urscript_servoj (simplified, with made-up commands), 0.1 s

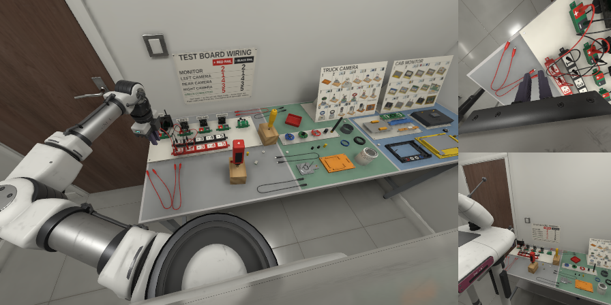R joints -69 94 89 95 -93 -91 86, 745 202 161, 1 2 -100, 93 -36 0, 15. Torso joints 671. Base. Head -11 52. Camera 243 -15 655, 60 -12 -79, -20 -98 0
servoj([-1.2007, 1.6408, 1.5537, 1.6511, -1.6155, -1.5797, 1.4932])
rq_move(220)
set_torso([0.671])
set_base([0.000, 0.000, 0.0000])
set_head([-0.1986, 0.9117])

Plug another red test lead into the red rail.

servoj([-1.2519, 1.6716, 1.5775, 1.8405, -1.4962, -1.5395, 1.5536])
set_torso([0.669])
set_base([0.000, 0.000, -0.0001])
set_head([-0.1976, 0.9113])
